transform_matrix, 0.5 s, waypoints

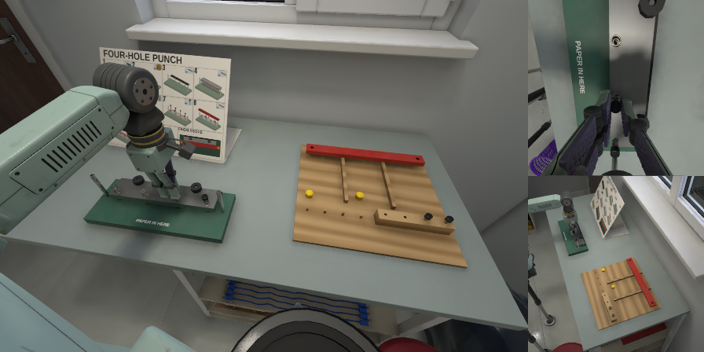R 450 384 88, -2 -1 -100, 96 29 -2, 12. Base. Camera 228 35 505, 62 30 -73, 43 -90 0
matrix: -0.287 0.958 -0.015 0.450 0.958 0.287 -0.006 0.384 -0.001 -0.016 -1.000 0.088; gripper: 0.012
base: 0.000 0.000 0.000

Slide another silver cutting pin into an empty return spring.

matrix: -0.287 0.958 -0.016 0.450 0.958 0.287 -0.006 0.384 -0.001 -0.017 -1.000 0.085; gripper: 0.024
